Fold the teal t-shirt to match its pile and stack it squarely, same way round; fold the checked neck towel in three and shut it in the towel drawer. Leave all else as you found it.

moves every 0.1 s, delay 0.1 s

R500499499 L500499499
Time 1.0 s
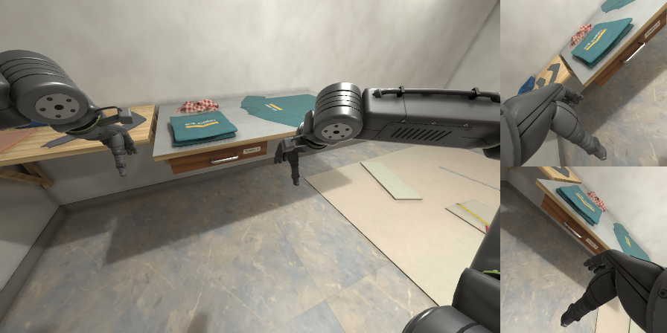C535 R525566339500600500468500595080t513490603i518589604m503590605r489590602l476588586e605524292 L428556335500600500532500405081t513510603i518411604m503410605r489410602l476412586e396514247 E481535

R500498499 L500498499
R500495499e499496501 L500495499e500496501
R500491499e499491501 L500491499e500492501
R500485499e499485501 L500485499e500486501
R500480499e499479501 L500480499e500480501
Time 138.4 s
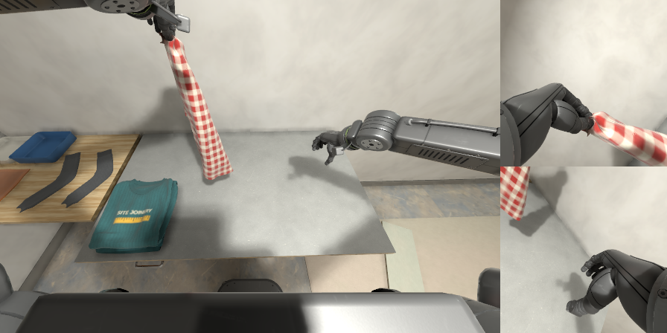C552 R561605344500600500469500595055t512505604i517574605m503573605r490573603l477575592e621544271 L458528365474582551484549414000t513470605i518458605m505460606r489462602l477460591e402506277 E500552

hold
hold
hold
hold
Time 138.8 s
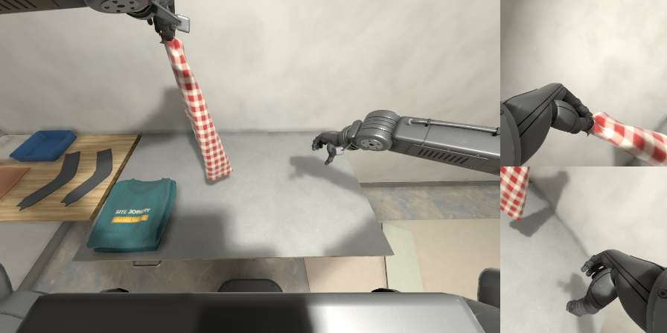C552 R561605344500600500469500595055t512505604i517574605m503573605r490573603l477575592e622544271 L458528365474582551484549414000t513470605i518458605m505460606r489462602l477460591e402506277 E500552

hold
hold
hold
hold
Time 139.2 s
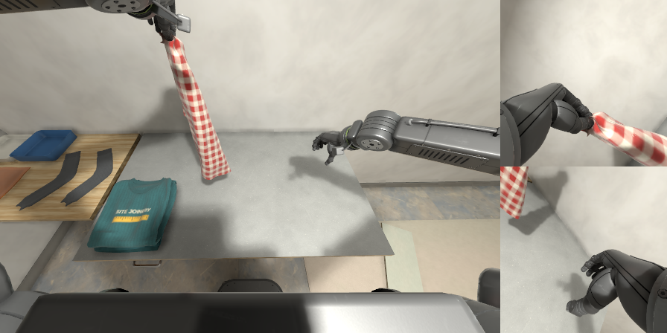C552 R562605345500600500469500595055t512505604i517574605m503573605r490573603l477575592e622544271 L458528365475582551484549414000t513470605i518458605m505460606r489462602l477460591e403506277 E500552

hold
hold
hold
hold
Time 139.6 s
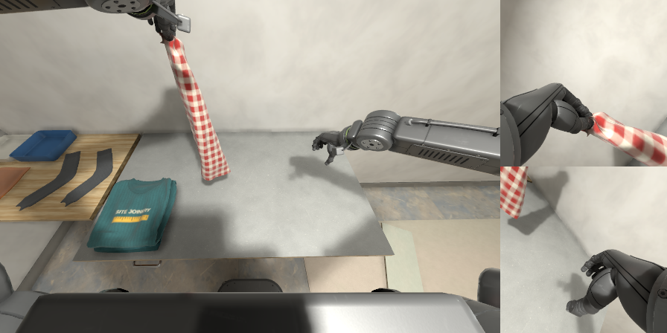C552 R562605344500600500469500595055t512505604i517574605m503573605r490573603l477575592e622544271 L458528365475582551484549414000t513470605i518458605m505460606r489462602l477460591e403506277 E500552

hold
hold
hold
hold
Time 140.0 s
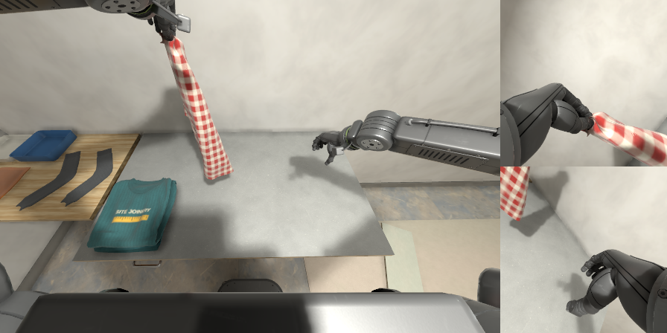C552 R562605344500600500469500595055t512505604i517574605m503573605r490573603l477575592e622544271 L458528365475582551484549414000t513470605i518458605m505460606r489462602l477460591e403506277 E500552

hold
hold
hold
hold
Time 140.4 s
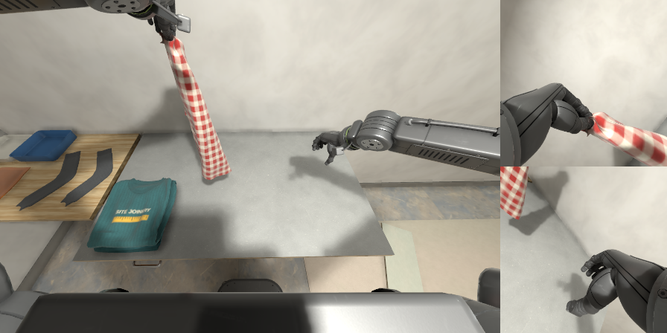C552 R562605344500600500469500595055t512505604i517574605m503573605r490573603l477575592e622544271 L458528365475582551484549414000t513470605i518458605m505460606r489462602l477460591e403506277 E500552

hold
hold
hold
hold
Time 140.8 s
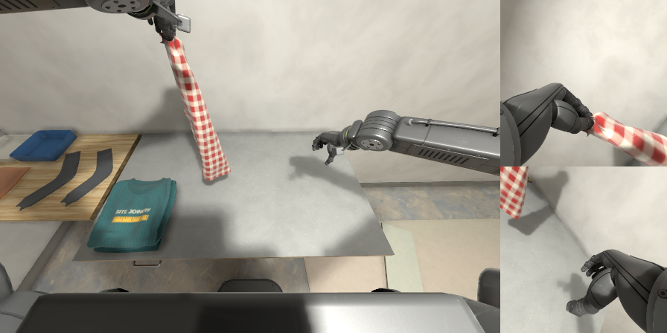C552 R562605344500600500469500595055t512505604i517574605m503573605r490573603l477575592e622544271 L458528365475582551484549414000t513470605i518458605m505460606r489462602l477460591e403506277 E500552

hold
hold
hold
hold
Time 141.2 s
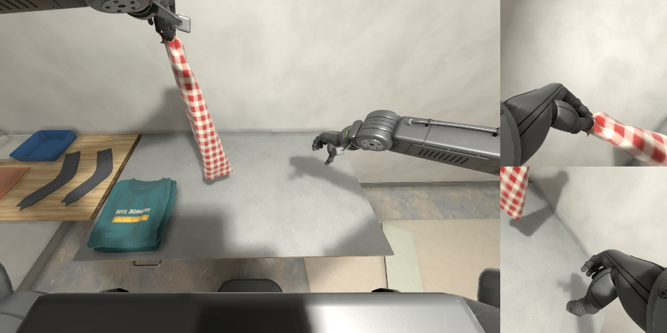C552 R562605344500600500469500595055t512505604i517574605m503573605r490573603l477575592e622544271 L458528365475582551484549414000t513470605i518458605m505460606r489462602l477460591e403506277 E500552

hold
hold
hold
hold
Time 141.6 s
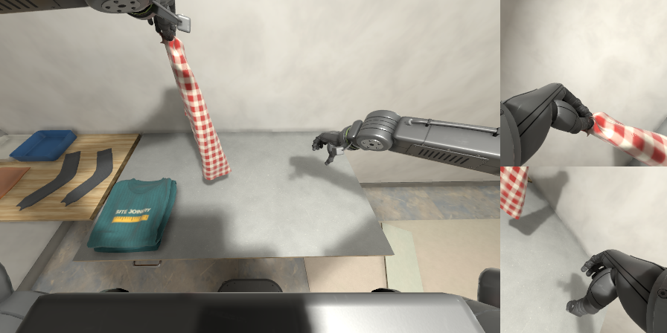C552 R562605344500600500469500595055t512505604i517574605m503573605r490573603l477575592e622544271 L458528365475582551484549414000t513470605i518458605m505460606r489462602l477460591e403506277 E500552

hold
hold
R499499497500500502500 L500501496500503500500
R499499496499500503500 L501502493500507500500
R498499494498499506500 L501505489500512500500
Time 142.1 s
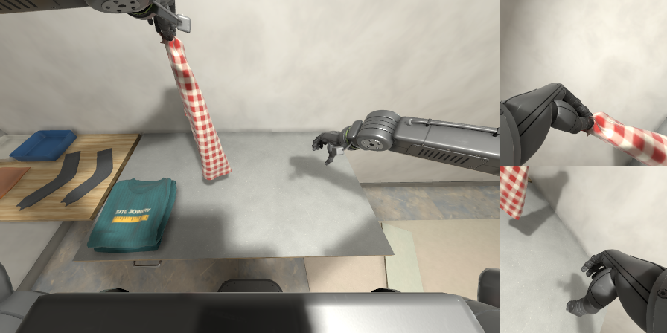C552 R562605344499600500469500595055t512505604i517574605m503573605r490573603l477575592e622544271 L458528365475582551484549414000t513470605i518458605m505460606r489462602l477460591e403506277 E500552

R498500492497499508500 L501506486500517500500
R497500491497499509500 L502508485500520500500
R496500491497499510500 L503508484500521499500
R496500491497499510500 L504508485500521499500
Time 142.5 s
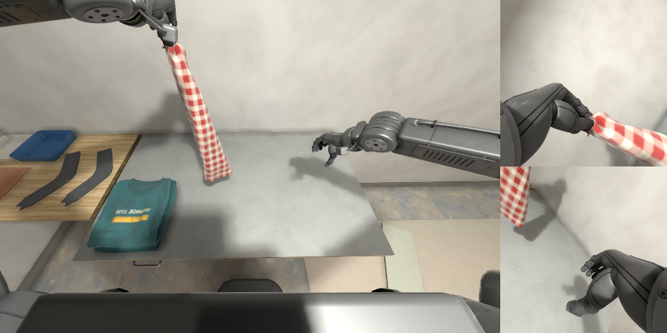C552 R561605343492600498468500595055t512505604i517574605m503573605r490573603l477575592e624545269 L459530361483582555471549418000t513470605i518458605m505460606r489462602l477460591e397510274 E500552

R496500491496499510500 L504509485500521499500
R495499491496499510500 L504509485500521500500e483515488
R495499491496499510500 L505509485500522500500
R495499491497500510500 L505508485500522500500
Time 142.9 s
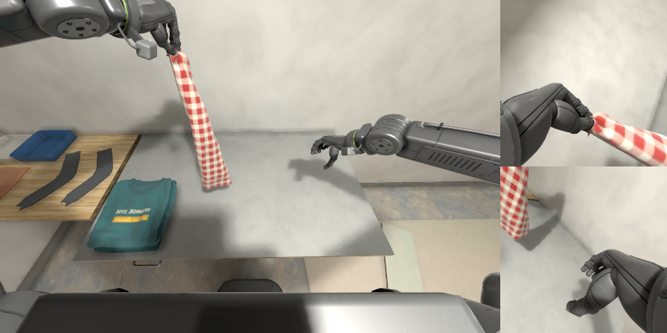C552 R559605340482598493467500594055t512505604i517574605m503573605r490573603l477575592e625546266 L461533357496582557453549426000t513470605i518458605m505460606r489462602l477460591e391516271 E500552

R495500491497500510500 L505508485500522500500
R494500491497499510500 L505508486500521500500
R493500491496499510500 L505508487500521499500
R493500491496499510500 L506508487500521499500
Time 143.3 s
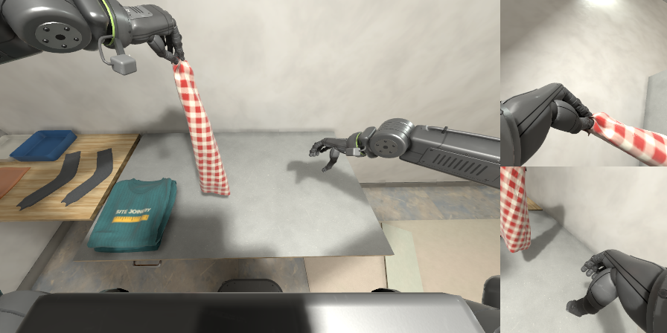C552 R557605337471595490466500594055t512505604i517574605m503573605r490573603l477575592e626547264 L463536353509582556437548440000t513470605i518458605m505460606r489462602l477460591e386521267 E500552

R493501490496499510500 L506508487500521499500
R493501490496499510500 L506508487500521500500
R493500490496499510500 L506508487500522500500
R493500491496500510500 L506508488500522500500
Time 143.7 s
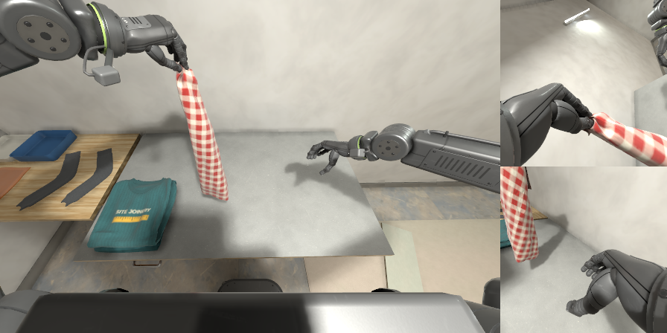C552 R555606335461591485465500594055t512505604i517574605m503573605r490573603l477575592e627549263 L465538349522582553425549455000t512470605i518458605m505459606r489462602l477460591e384526267 E500552

R492500491497500510500 L506508488500522500500
R491500491497500510500 L507508488500522500500
R491500491497499510500 L508507488500522500500
R491500490496499510500 L508507488500522499500e503512512
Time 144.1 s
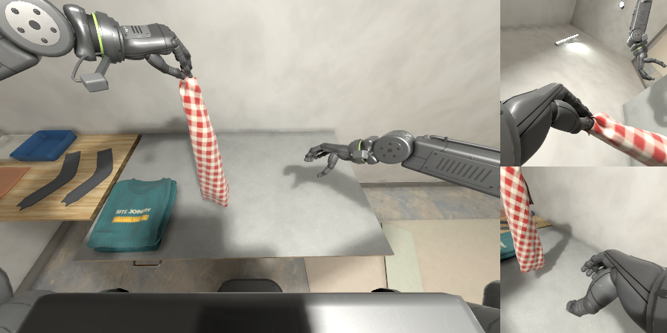C552 R552606332452586482465500594055t512505604i517574605m503573605r490573603l477575592e627550261 L468541346533582546416548474000t512470605i518458605m505459606r489462602l477460591e383532269 E500552

R490500490496499510500 L508507488501522499500
R489500490496499510500 L509507488501521499500
R488500490496499510500 L509507488501521499500
R488501490496499510500 L509507489500521500500
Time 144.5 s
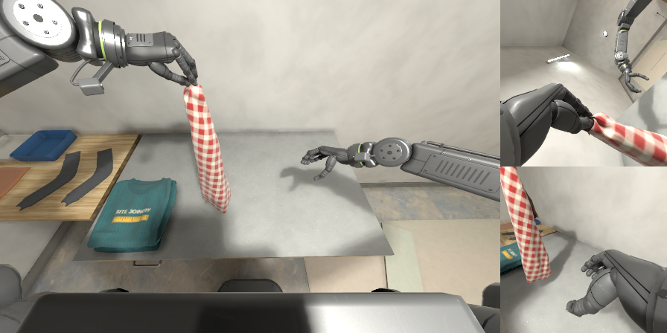C552 R549606329443579478464500593055t512505604i517574605m503573605r490573603l477575592e627552261 L471544342543582537413549494000t512470605i518458605m505459606r489462602l477460591e383536272 E500552

R488501490496499510500 L509507489500522500500e510515521
R487500490496499510500 L510507490500522500500e512517523
R486500490496500510500 L510508490500522500500e513518523
R485500490496500510500 L510508490500521500500e515518524
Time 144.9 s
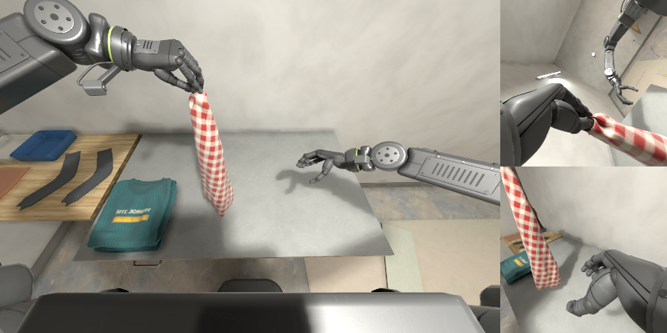C552 R545606326435571474463500593055t512505604i517574605m503573605r490573603l477575592e627554261 L474546339551582526414549514000t512469605i518458605m505459606r489462602l477460591e386540278 E500552

R485500490496500510500 L511508490500521500500e517518525
R485501490496499510500 L511507490500521500500
R484501490496499510500 L511507490500521500500
R484501490497499510500 L511507490500522500500
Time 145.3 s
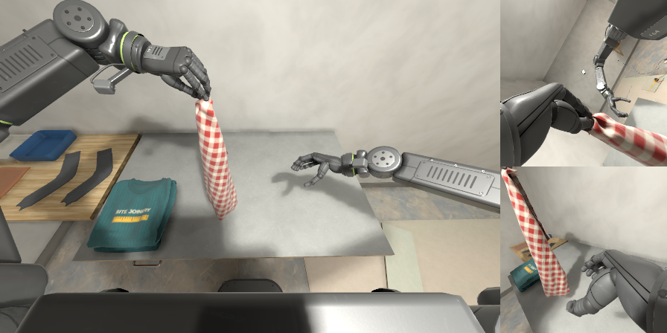C552 R540606323428563471463500593055t512505604i517574605m503573605r490573603l477575592e627556261 L477548336556582514419549534000t512469605i518458605m505459606r489462602l477460591e391545285 E500552

R484500490497499510500 L511507491500521500500
R486500492497500509500 L510506492500518500500
R489500493497500507500 L508504493500514500500
R493500495 L505503495500509500500
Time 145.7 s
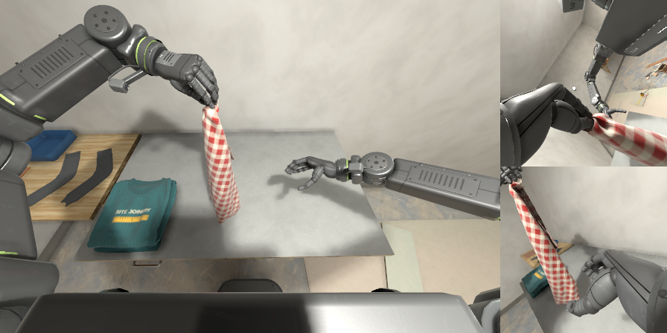C552 R535606321422554468462500592055t512505604i517574605m503573605r490573603l477575592e626559262 L481551333557582501429549551000t512469605i518458605m505459606r489462602l477460591e396548291 E500552

hold
R498499498500500501500
L500499498500501500500
hold
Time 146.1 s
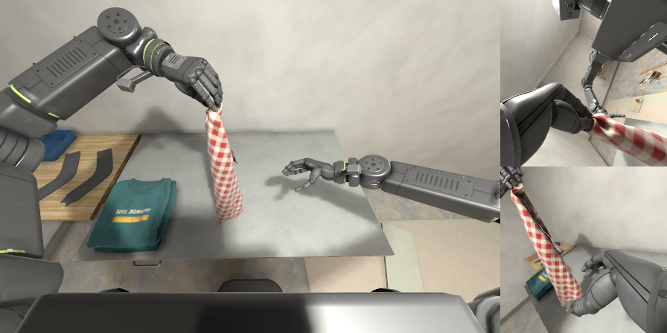C552 R533606320420550467462500592055t512505604i517574605m503573605r490573603l477575592e626560262 L482552332557582497433549556000t512469605i518458605m505459606r489462602l477460591e399548294 E500552

hold
hold
hold
hold
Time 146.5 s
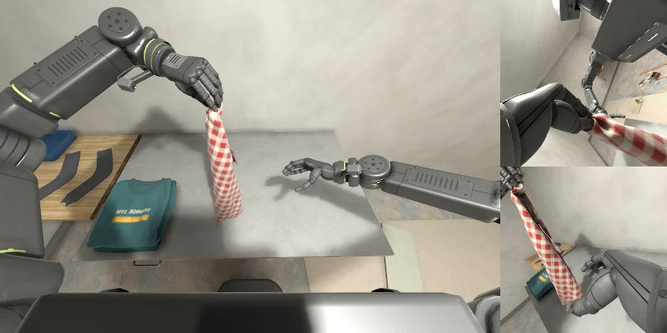C552 R533606320420550467462500592055t512505604i517574605m503573605r490573603l477575592e626560262 L482552332557582496434549557000t512469605i518458605m505459606r489462602l477460591e399548294 E500552

hold
hold
hold
hold
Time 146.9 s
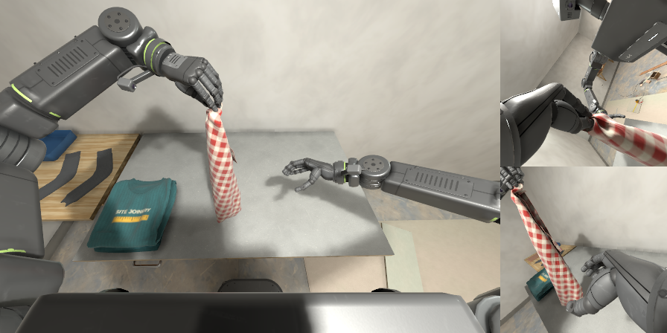C552 R533606320420550467462500592055t512505604i517574605m503573605r490573603l477575592e626560262 L482552332557582496434549557000t512469605i518458605m505459606r489462602l477460591e399548294 E500552

hold
hold
hold
hold
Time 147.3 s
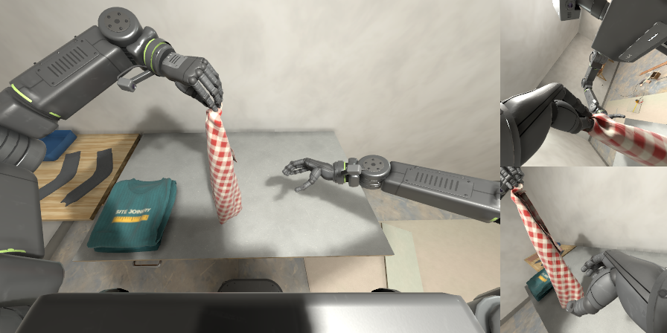C552 R533606320420550467462500592055t512505604i517574605m503573605r490573603l477575592e626560262 L482552332557582496434549557000t512469605i518458605m505459606r489462602l477460591e399548294 E500552

hold
hold
hold
hold
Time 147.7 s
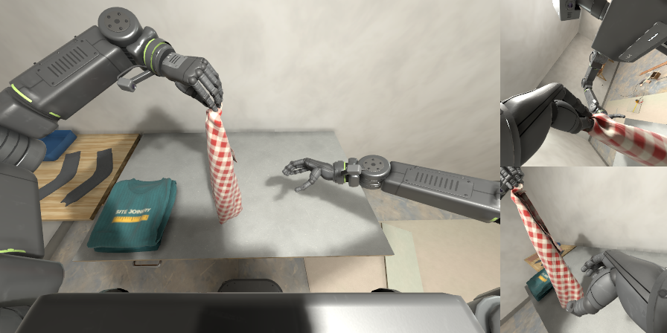C552 R533606320420550467462500592055t512505604i517574605m503573605r490573603l477575592e626560262 L482552332557582496434549557000t512469605i518458605m505459606r489462602l477460591e399548294 E500552

hold
hold
hold
hold
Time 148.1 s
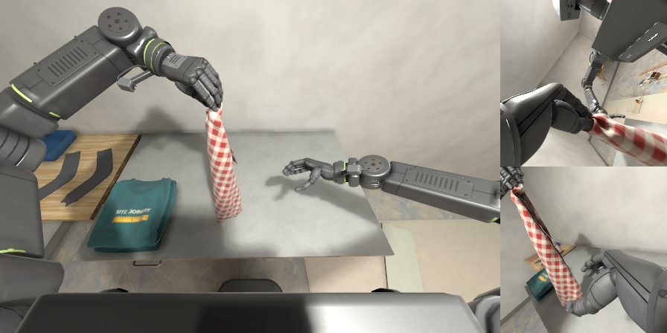C552 R533606320420550467462500592055t512505604i517574605m503573605r490573603l477575592e626560262 L482552332557582496434549557000t512469605i518458605m505459606r489462602l477460591e399548294 E500552

hold
hold
hold
hold
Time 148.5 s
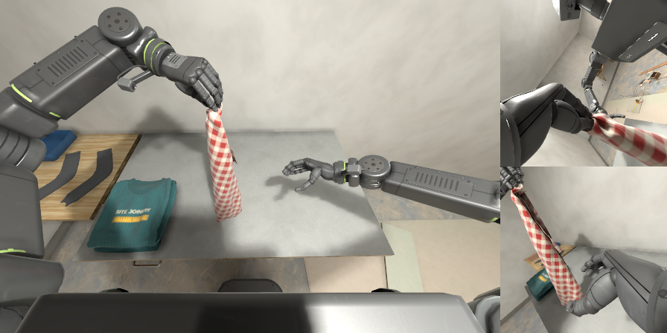C552 R533606320420550467462500592055t512505604i517574605m503573605r490573603l477575592e626560262 L482552332557582496434549557000t512469605i518458605m505459606r489462602l477460591e399548294 E500552

hold
hold
hold
hold
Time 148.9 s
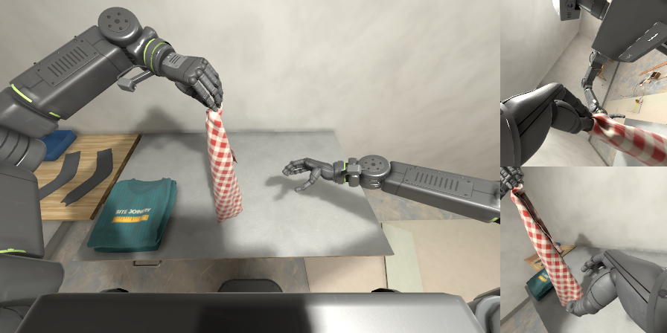C552 R533606320420550467462500592055t512505604i517574605m503573605r490573603l477575592e626560262 L482552332557582496434549557000t512469605i518458605m505459606r489462602l477460591e399548294 E500552

hold
hold
hold
hold
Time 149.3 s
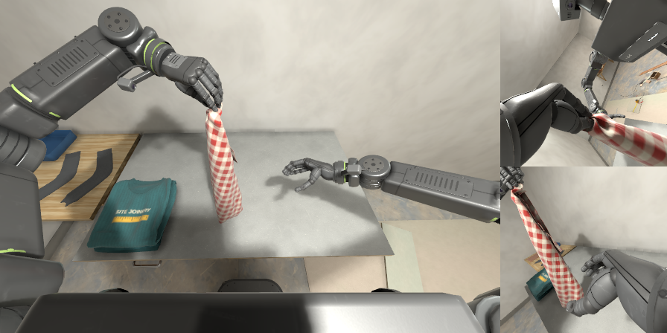C552 R533606320420550467462500592055t512505604i517574605m503573605r490573603l477575592e626560262 L482552332557582496434549557000t512469605i518458605m505459606r489462602l477460591e399548294 E500552

hold
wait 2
R495499500500503501500t500505500i500496500m500496500r500497500l500497500
R490498502500507501500t500511500i500490500m500491500r500491500l500491500
R484497504500513503500t500508500
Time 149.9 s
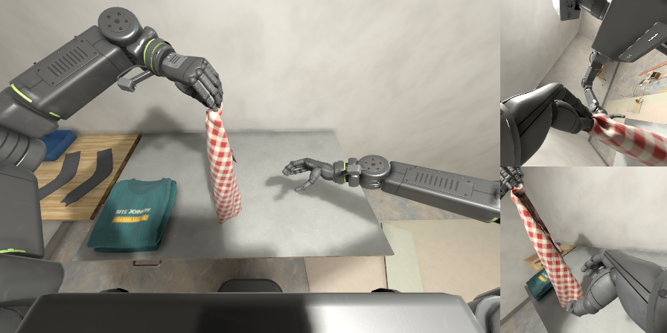C552 R533606320420550467462500593054t513506604i517573605m503572605r490573603l477574592e626560262 L482552332557582496434549557000t512469605i518458605m505459606r489462602l477460591e399548294 E500552

R478495506500518504500t501509500i500496500m500498500
R475494506501521505500t500500501i500499500m500499500
R473493507501522505500t500503500i500496500m500496500r500496500l500497500
R473493507501523505500e484484534
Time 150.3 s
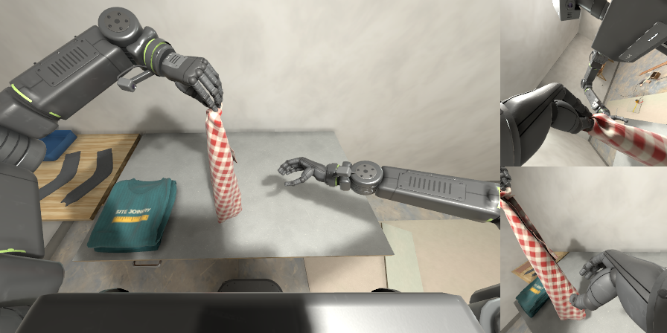C552 R527605322414547481478499597037t513516604i517565605m503566605r490565603l477566592e625559265 L482552332557582496434549557000t512469605i518458605m505459606r489462602l477460591e399548294 E500552

R473494508501523505500t500505499i500498500m500499500
R474494508501523505500t501518496i500492498m500497499
R473495508501523504500t500503500i500498500m500499500
R473495507501523504500t501508498i500494499m500496500
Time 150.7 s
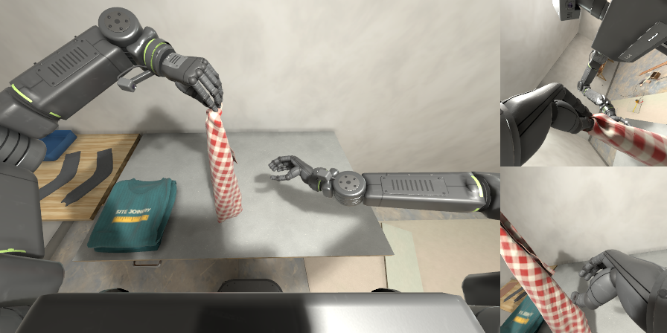C552 R518603326409542503502497600025t513522603i517559605m503562605r490561603l477563592e620556276 L482552332557582496434549557000t512469605i518458605m505459606r489462602l477460591e399548294 E500552

R473495507500523504500t499491502i500504501m500500501
R473495507500523505500
R472495507500523505500
R470494507501523505500e453530536
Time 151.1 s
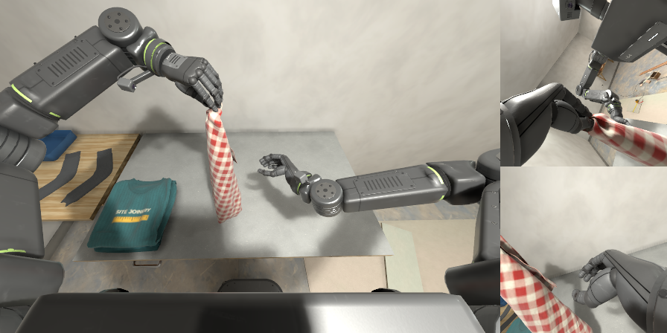C552 R510601329411537525526498596026t512521604i517559605m504560605r490561603l477563592e611558288 L482552332557582496434549557000t512469605i518458605m505459606r489462602l477460591e399548294 E500552

R470494506502522505500e459560518
R474494505501520504500e466578500
R483496504500517504500e474581486
R492498503e483557484
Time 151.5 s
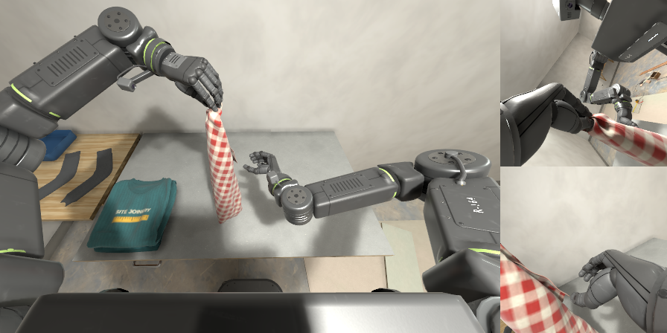C552 R502599332416533543546498589030t512518605i517561605m503561605r490561603l477563592e598573296 L482552332557582496434549557000t512469605i518458605m505459606r489462602l477460591e399548294 E500552

hold
hold
R501500500501501500500
hold
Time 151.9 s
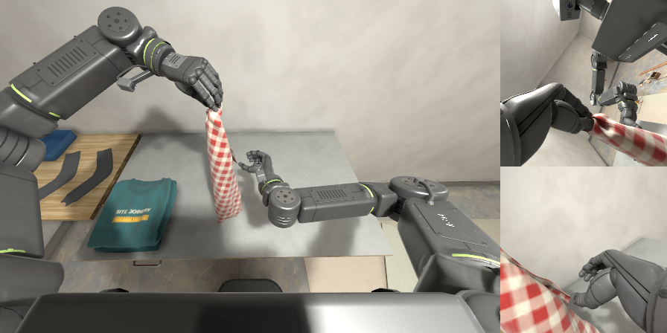C552 R499599334421531553556500583030t512518605i517561605m503561605r490561603l477563592e594587292 L482552332557582496434549557000t512469605i518458605m505459606r489462602l477460591e399548294 E500552

hold
hold
hold
R501499498
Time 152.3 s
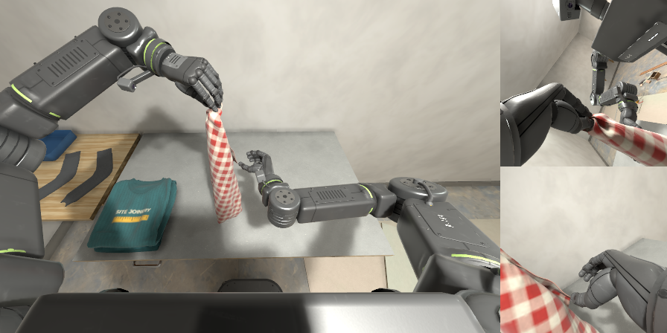C552 R499599334422531554556500583030t512518605i517561605m503561605r490561603l477563592e594587292 L482552332557582496434549557000t512469605i518458605m505459606r489462602l477460591e399548294 E500552

hold
hold
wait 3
R497500500
R493502501e492509500
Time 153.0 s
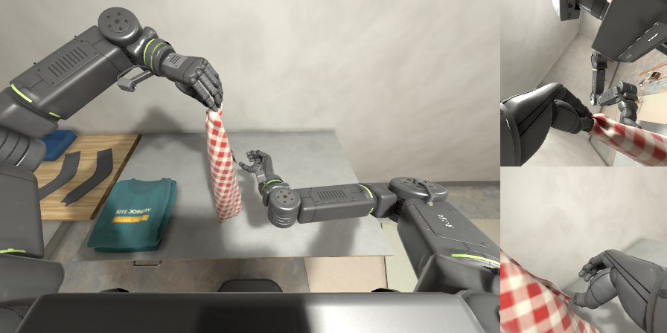C552 R499599334422531554556500583030t512518605i517561605m503561605r490561603l477563592e594587292 L482552332557582496434549557000t512469605i518458605m505459606r489462602l477460591e399548294 E500552

R489503503e489513499
R488504505e488515498
R488503506e488513499
R489504507e489512498
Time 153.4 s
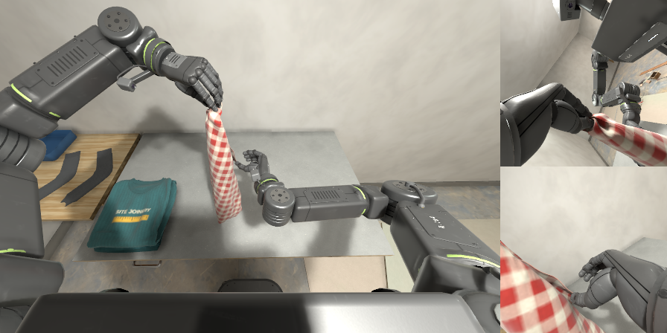C552 R495600335422531554556500583030t512518605i517561605m503561605r490561603l477563592e591590292 L482552332557582496434549557000t512469605i518458605m505459606r489462602l477460591e399548294 E500552

R491503507e490511498
R493503507e491511497
R495503506e493510496
R496502505e494510496
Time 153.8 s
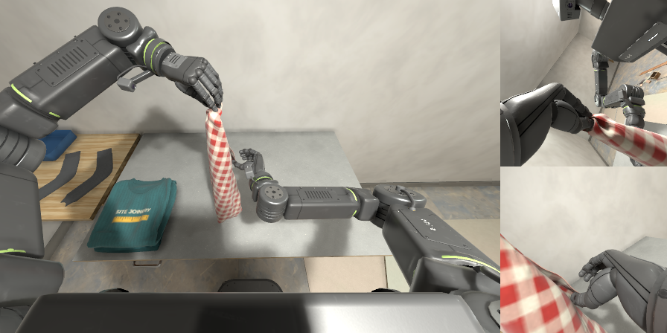C552 R493601338422531554556500583030t512518605i517561605m503561605r490561603l477563592e588594291 L482552332557582496434549557000t512469605i518458605m505459606r489462602l477460591e399548294 E500552

R497501503
hold
hold
hold
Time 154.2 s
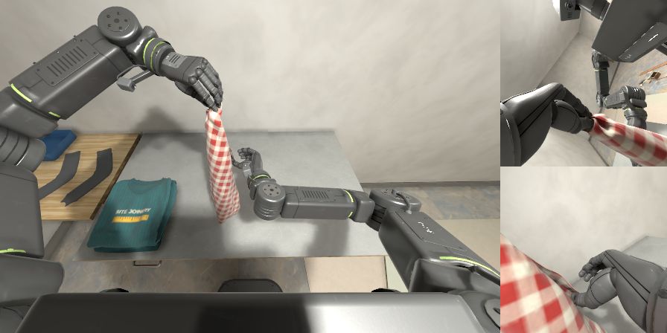C552 R491601339422531554556500583030t512518605i517561605m503561605r490561603l477563592e586596290 L482552332557582496434549557000t512469605i518458605m505459606r489462602l477460591e399548294 E500552

hold
hold
R502499498
hold
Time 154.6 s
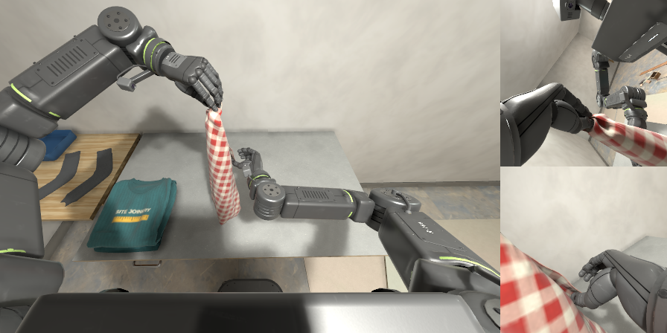C552 R491602339422531554556500583030t512518605i517561605m503561605r490561603l477563592e586596290 L482551332557582496434549557000t512469605i518458605m505459606r489462602l477460591e399548294 E500552

hold
hold
hold
hold
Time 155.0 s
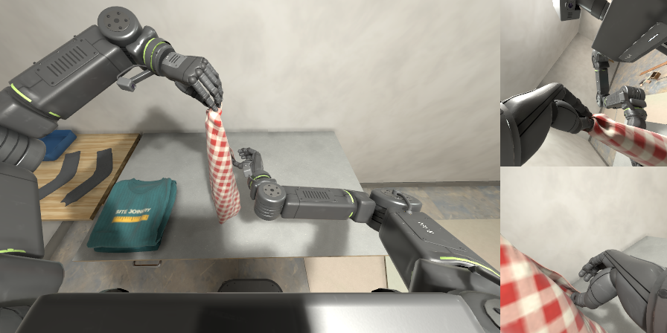C552 R492601339422531554556500583030t512518605i517561605m503561605r490561603l477563592e586596290 L482552332557582496434549557000t512469605i518458605m505459606r489462602l477460591e399548294 E500552

hold
hold
hold
hold
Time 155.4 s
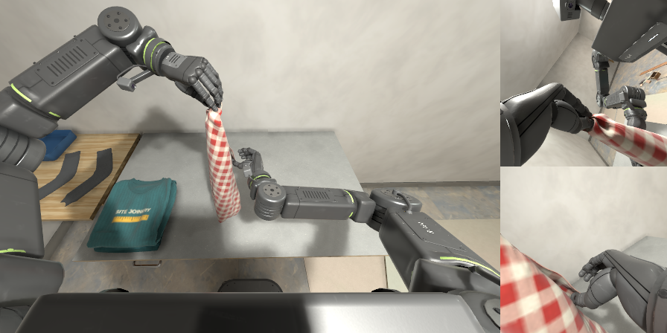C552 R492601339422531554556500583030t512518605i517561605m503561605r490561603l477563592e586596290 L482552332557582496434549557000t512469605i518458605m505459606r489462602l477460591e399548294 E500552

hold
R499500499t500504500i500497500m500497500r500496500l500497500
R497500499t500506500i500495500m500495500r500494500l500495500e496506497
R496501499t500506500i500495500m500495500r500494500l500495500e494510495
R495501498t500505500i500495500m500495500r500494500l500495500e493512493
R495501497t500504500i500495500m500495500r500494500l500495500e493512493
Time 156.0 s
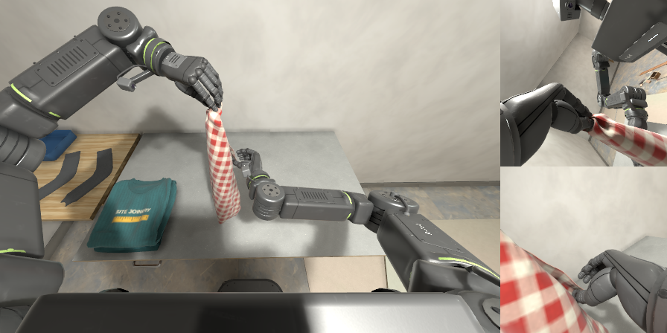C552 R491602339422531554556500583019t512524605i517556605m504556605r490555603l477558592e585598289 L482552332557582496434549557000t512469605i518458605m505459606r489462602l477460591e399548294 E500552

R496500496t500505500i500495500m500495500r500494499l500495500e494511493
R497500496t500505500i500495500m500495500r500494499l500495500e495511493
R498499496t500505500i500494500m500495500r500494500l500495500e495510493
Rt500505500i500494500m500495500l500495500e495510492
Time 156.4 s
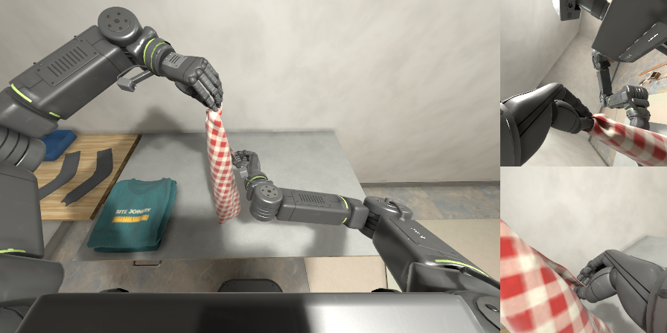C552 R490602339422531554556500583009t512529605i517550606m504550605r490548602l477553592e583601287 L482552332557582496434549557000t512469605i518458605m505459606r489462602l477460591e399548294 E500552

R499499496t500505500i500494500m500494500r500495500l500495500
Rt500506500i500494500m500494500r500495500l500494500e496510492
R500499497t500506500i500493499m500494500r500495500l500494500
Rt500508499i500493498m500494499r500496500l501494500
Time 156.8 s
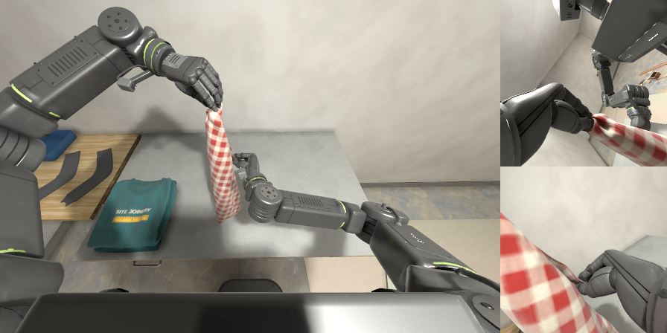C552 R489602338422531554556500583000t512533606i518544606m503543606r490541603l476545592e582604285 L482552332557582496434549557000t512469605i518458605m505459606r489462602l477460591e399548294 E500552

R500499498t502516494i499491496m500495497
Rt504531487i498484493m501490495
Rt505540479i497478489m502488493
hold
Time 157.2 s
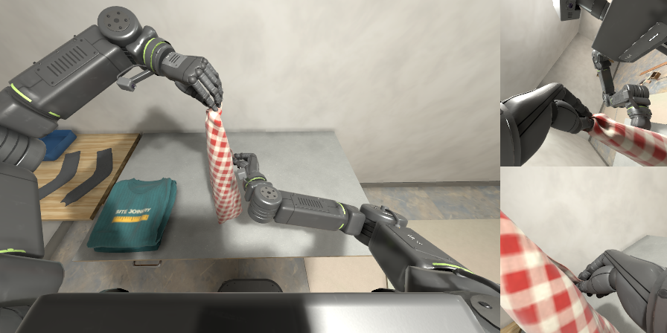C552 R489602338422531554556500583000t512535606i518543606m503542606r490538602l477540592e582606284 L482551332557582496434549557000t512469605i518458605m505459606r489462602l477460591e399548294 E500552

hold
Rt505537479
hold
hold
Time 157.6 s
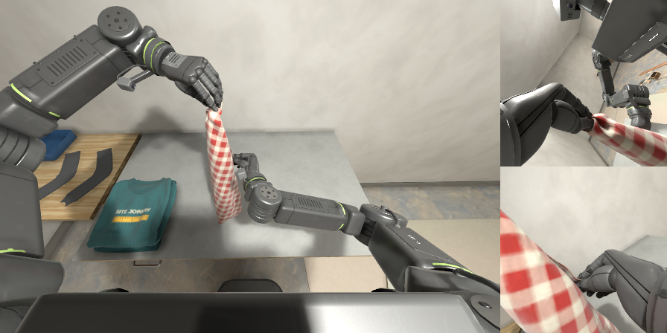C552 R489602338422531554556500583000t512537605i518543606m502539605r490538602l477540592e582606284 L482551332557582496434549557000t512469605i518458605m505459606r489462602l477460591e399548294 E500552

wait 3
R506498498499499499500e505502495 L500500498
R512497496498498498500e512501491 L499500498500499500500
R520494494497496496500e518502485 L498499498500498500500
R521494493497495496500e512514473 L498499498
